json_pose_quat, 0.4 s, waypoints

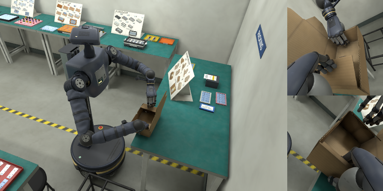R 478 -137 817, 1 1 -100, -6 100 1, 3, tips 17 39 123, 20 57 125, 5 56 124, -12 55 120, -27 53 109. L 458 87 906, 4 -10 -99, -41 90 -11, 66, tips 15 -7 125, 21 -89 126, 4 -87 125, -12 -88 121, -27 -90 109. Base. Camera 774 -1026 1956, -23 73 -65, 94 34 5
{"right": {"position": [0.478, -0.137, 0.817], "rotation": [0.004, -0.028, 1.000, 0.004], "gripper": 0.003, "thumb": [0.017, 0.039, 0.123], "index": [0.020, 0.057, 0.125], "middle": [0.005, 0.056, 0.124], "ring": [-0.012, 0.055, 0.120], "little": [-0.027, 0.053, 0.109]}, "left": {"position": [0.458, 0.087, 0.906], "rotation": [0.010, -0.211, 0.976, -0.056], "gripper": 0.066, "thumb": [0.015, -0.007, 0.125], "index": [0.021, -0.089, 0.126], "middle": [0.004, -0.087, 0.125], "ring": [-0.012, -0.088, 0.121], "little": [-0.027, -0.090, 0.109]}, "base": [0.000, 0.000, 0.000]}

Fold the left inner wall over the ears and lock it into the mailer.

{"right": {"position": [0.478, -0.138, 0.805], "rotation": [0.002, -0.026, 1.000, -0.001], "gripper": 0.000, "thumb": [0.022, 0.074, 0.103], "index": [0.019, 0.036, 0.115], "middle": [0.005, 0.047, 0.120], "ring": [-0.012, 0.053, 0.120], "little": [-0.026, 0.052, 0.109]}, "left": {"position": [0.460, 0.086, 0.903], "rotation": [0.009, -0.207, 0.977, -0.057], "thumb": [0.015, -0.006, 0.124], "index": [0.021, -0.088, 0.126], "ring": [-0.012, -0.089, 0.121], "little": [-0.027, -0.091, 0.109]}}
